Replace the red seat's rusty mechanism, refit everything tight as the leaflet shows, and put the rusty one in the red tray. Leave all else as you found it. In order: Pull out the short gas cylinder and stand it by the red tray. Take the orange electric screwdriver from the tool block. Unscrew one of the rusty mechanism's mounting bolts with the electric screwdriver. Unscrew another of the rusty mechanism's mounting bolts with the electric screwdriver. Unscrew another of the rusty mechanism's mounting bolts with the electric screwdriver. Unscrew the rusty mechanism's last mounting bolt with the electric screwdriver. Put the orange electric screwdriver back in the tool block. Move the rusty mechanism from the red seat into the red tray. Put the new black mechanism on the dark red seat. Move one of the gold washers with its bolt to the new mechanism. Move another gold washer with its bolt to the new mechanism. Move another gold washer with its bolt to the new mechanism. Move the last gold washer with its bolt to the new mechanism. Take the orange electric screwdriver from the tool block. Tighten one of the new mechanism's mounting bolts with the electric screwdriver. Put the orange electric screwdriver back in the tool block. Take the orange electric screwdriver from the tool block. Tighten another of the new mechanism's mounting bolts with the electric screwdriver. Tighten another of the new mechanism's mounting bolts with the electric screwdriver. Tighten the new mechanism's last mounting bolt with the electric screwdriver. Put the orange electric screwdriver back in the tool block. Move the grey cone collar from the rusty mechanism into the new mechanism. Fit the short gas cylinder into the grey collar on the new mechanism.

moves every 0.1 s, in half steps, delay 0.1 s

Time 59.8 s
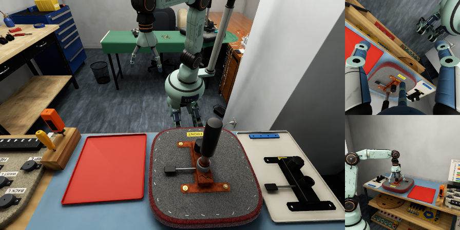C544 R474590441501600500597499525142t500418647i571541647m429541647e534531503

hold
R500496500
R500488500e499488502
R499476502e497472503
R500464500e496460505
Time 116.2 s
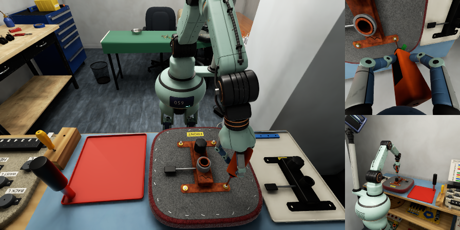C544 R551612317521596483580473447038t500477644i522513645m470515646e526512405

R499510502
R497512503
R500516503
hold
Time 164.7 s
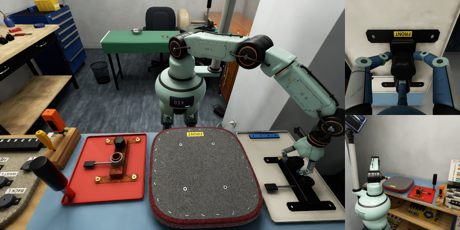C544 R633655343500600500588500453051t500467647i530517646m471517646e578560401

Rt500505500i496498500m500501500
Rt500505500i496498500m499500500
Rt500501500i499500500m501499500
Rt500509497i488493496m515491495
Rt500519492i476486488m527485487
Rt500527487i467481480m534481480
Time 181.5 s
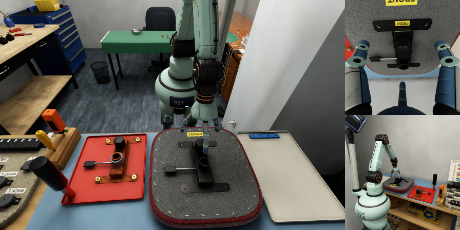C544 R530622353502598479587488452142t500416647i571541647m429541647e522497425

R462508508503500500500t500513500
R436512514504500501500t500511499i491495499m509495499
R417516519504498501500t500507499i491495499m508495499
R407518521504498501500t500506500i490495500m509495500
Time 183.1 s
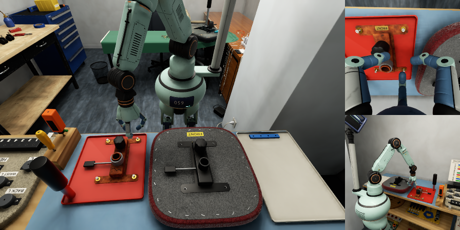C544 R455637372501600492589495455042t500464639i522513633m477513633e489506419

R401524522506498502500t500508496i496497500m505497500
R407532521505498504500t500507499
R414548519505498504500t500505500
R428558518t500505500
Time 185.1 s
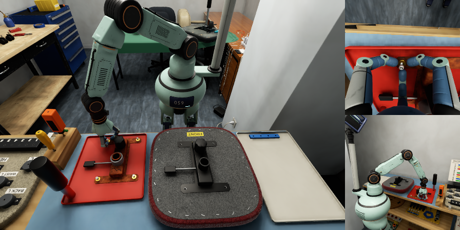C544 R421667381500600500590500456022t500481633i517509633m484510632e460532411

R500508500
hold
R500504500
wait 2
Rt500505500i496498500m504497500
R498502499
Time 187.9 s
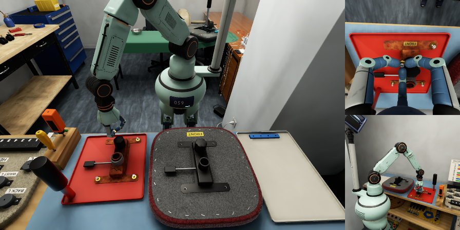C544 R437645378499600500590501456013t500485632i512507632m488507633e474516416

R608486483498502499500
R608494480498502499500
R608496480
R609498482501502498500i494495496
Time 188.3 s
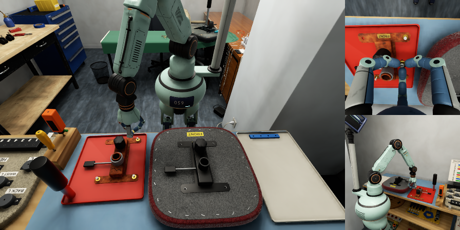C544 R460642374499600500589501454013t500485632i512507632m488507633e487509416

R609498482500504497500
R609498482
R609498482
R608498480500502497500
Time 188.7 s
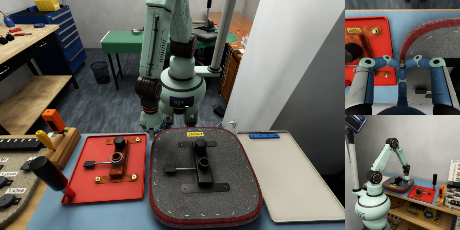C544 R484641369499600500588501453013t500485632i513507632m488507632e500506414

R608498480
R601498482
R588500485500502500500
R559514489
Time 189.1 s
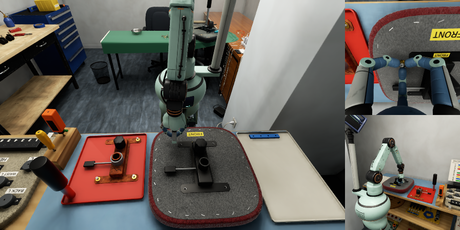C544 R506641366499600500588501452013t500485632i513507632m488507632e511505413

R528528495500500497500
R510522498
hold
hold
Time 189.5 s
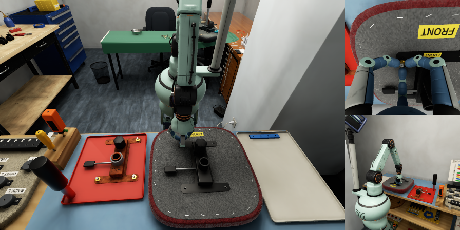C544 R512645364500600500587501451013t500485632i513507632m488507632e515508409

R501506506
R501512508
R502514504
R500510497
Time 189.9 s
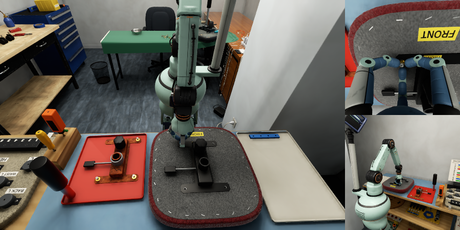C544 R512646365500600500587500451013t500485633i513507632m488507632e515508409

R499508494
R499506494
R499506494
R501508496
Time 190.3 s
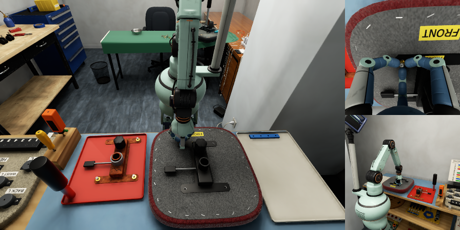C544 R512648364500600500587500451013t500485633i513507632m488507632e515510407

R500508500
R500506503
hold
hold
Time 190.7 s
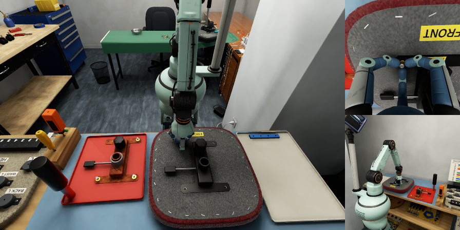C544 R512650364500600500587500451013t500485633i513507632m488507632e515511406

hold
R500504500
R500510500
R500510500
R500508500
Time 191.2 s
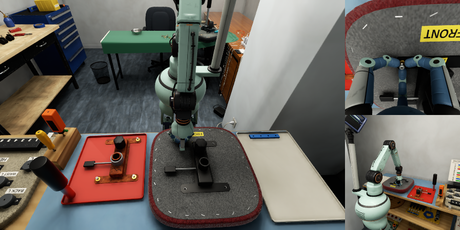C544 R512651364500600500587500451013t500485633i513507632m488507632e515511405

R500508500
Ri493495495m506495496
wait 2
Rt500503499i497497498m503497499
Rt500501500i499500500m501500500
Rt500498500i502501500m498501500
Rt500496500i503502500m497502500
hold
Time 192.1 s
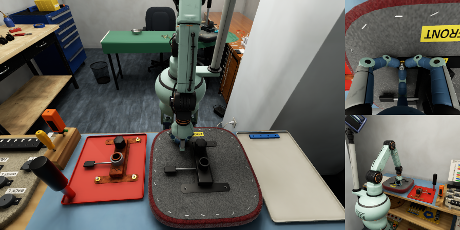C544 R512651364500600500587500451013t500485632i513507632m488507632e515512405

hold
Rt500498501i502501501m498501501
Rt500498501i502501501
R496488502
R491462505i502501501
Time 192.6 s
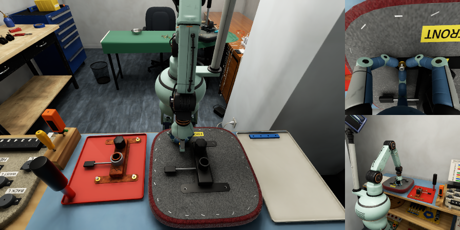C544 R512652364500600500587500451019t500482632i515508631m485509632e515512405

R467456512500496500500m499501500
R433480525500492500500t500501500
R408502532500490500500
R399510533502488501500
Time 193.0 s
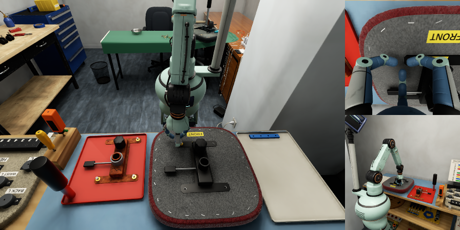C544 R505645367500600500589500454022t500480632i517509632m484509632e511507410

R399510533502488501500
R401512535500490500500
R402514536499488502500
R402518536500488503500
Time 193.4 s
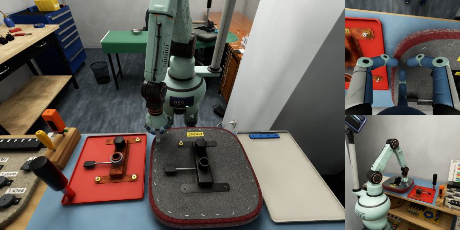C544 R483647375501600500592499461021t500481632i517509632m484510632e499508412

R413528529500490503500i500501500
R428540524502492501500
R446544518502494501500
R463540513500496503500
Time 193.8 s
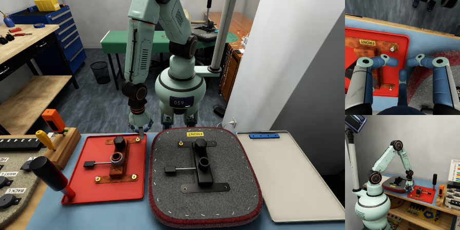C544 R464653381501600500595499469022t500481632i517510632m484510632e486512412

R478526508
R491512505
hold
hold
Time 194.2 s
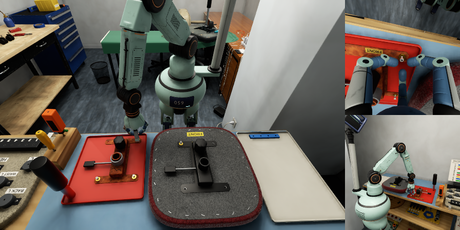C544 R459659383500600500596500471022t500481632i517510632m484510632e481517410

hold
R500514500500498500500
R500526500
R500530500
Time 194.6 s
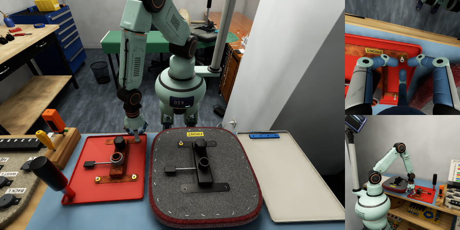C544 R459660383500600500596500471022t500481632i517510632m484510632e481518409

R501524498
R500520500
R500514500
R500512500
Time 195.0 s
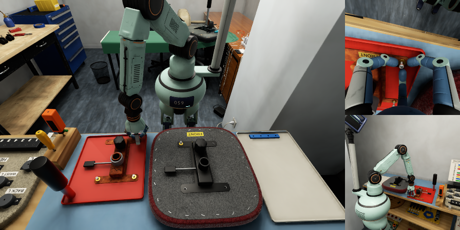C544 R459666383500600500596500471022t500481632i517510632m484510632e479522406

R500512500
hold
Rt500499501
Ri500500501m499500501
hold
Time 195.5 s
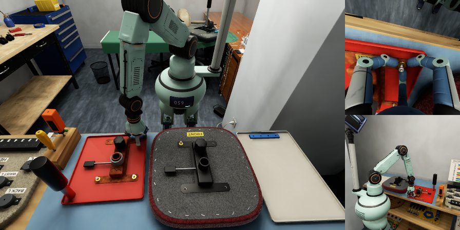C544 R459668383500600500596500471021t500482632i516510632m484510632e478524405

Rt500504501i497498501m503498501
R500502497i496498501
Rt500504500i496498500m504497500
R500502497t500504500i496498500m504497500
Rt500500499i499500500m501499500
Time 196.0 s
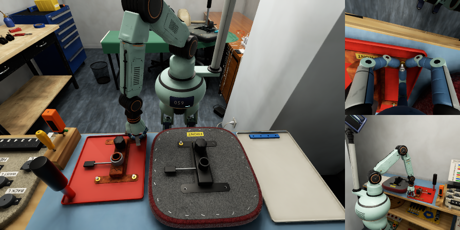C544 R459668383500600500596500471014t500485633i513508632m487508633e478524405

R498500499t500502499i497498498m503498498
R500498500t500502498i496497497m504497497
R500494500t500503498i495497497
R500492500
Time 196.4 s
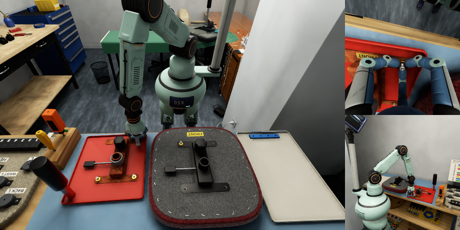C544 R459667383500600500596500471013t500485632i512507632m488507632e478523405

R500490500t500504498i495497497m505497497
R500488500t500505497i494497496m506497496
R500488500m506496496
R500490500i493496495m507496495
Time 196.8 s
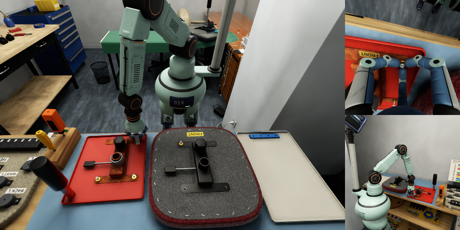C544 R459665383500600500596500471013t500486632i512507632m488507632e479522406

R500494500
hold
hold
R503472500
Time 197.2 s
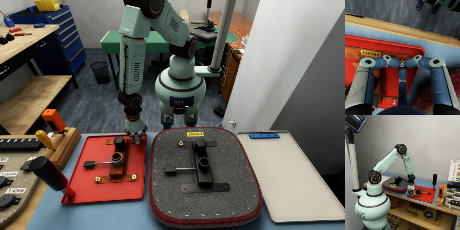C544 R459664383500600500596500471013t500486632i513507632m488507632e480521407

R510442498
R539436494
R567442488501498498500
R584448484501496498500
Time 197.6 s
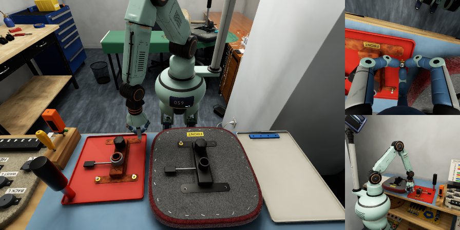C544 R464653382500600500596500472013t500486632i513507632m488507632e485513412

R591452482
R594462484500498500500
R598468483498496499500
R598474483500496497500
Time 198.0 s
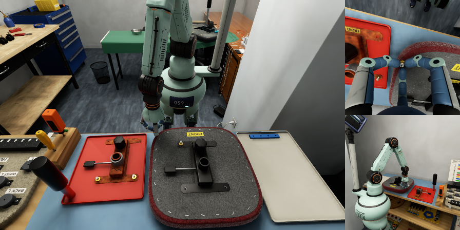C544 R484643378499600500596501474013t500486632i513507632m488507632e499505416

R598476483
R599474481501498498500
R598474483500496497500
R599476481500496497500m506495496
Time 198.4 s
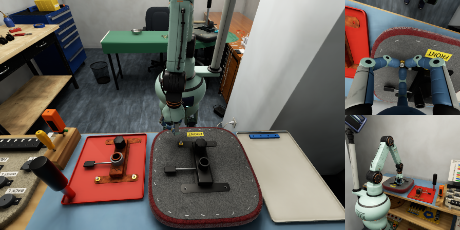C544 R506637374499600500597501476013t500486632i513507632m488507632e511501419

R599476481
R599476481500498497500
R598484483500496497500
R596504481
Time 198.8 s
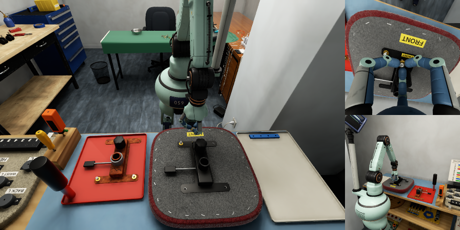C544 R527632370499600500598501478012t500485633i512507632m488507632e521499421

R593526482501498498500
R581540484501498498500
R564546489500498497500
R538546492
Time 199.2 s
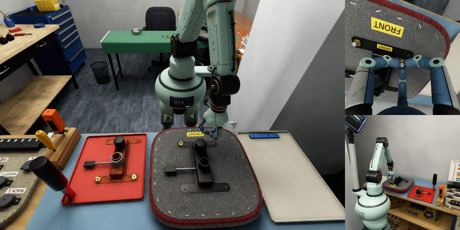C544 R546638367499600501598501480012t500485633i512507632m488507632e530504416

R515540497
R504524498
hold
hold
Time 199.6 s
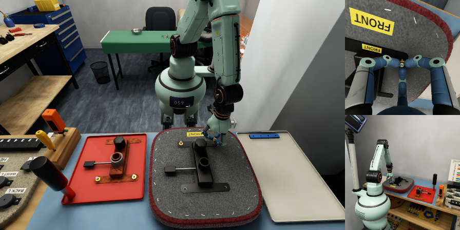C544 R550645366500600500598500480012t500485633i512507632m488507632e534509410

hold
hold
R497506503
R496510507
R497512503
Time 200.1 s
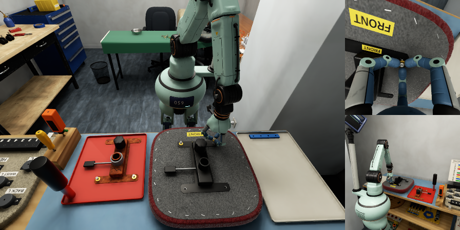C544 R550646366500600500598500480012t500485633i512507632m488507632e534509410

R500510497
R502508494
R502506494
R501506496
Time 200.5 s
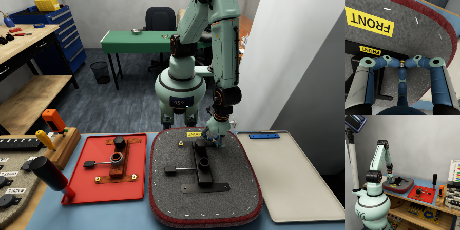C544 R550648366500600500598500480012t500485633i512507632m488507632e534511409

R501506496
R500508500
R500508503
R500504503
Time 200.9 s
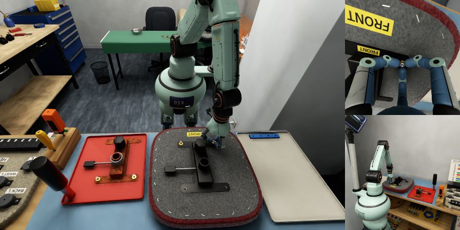C544 R550649365500600500598500480012t500485633i512507632m488507633e535512408

hold
hold
R500504500
R500508500
R500510500
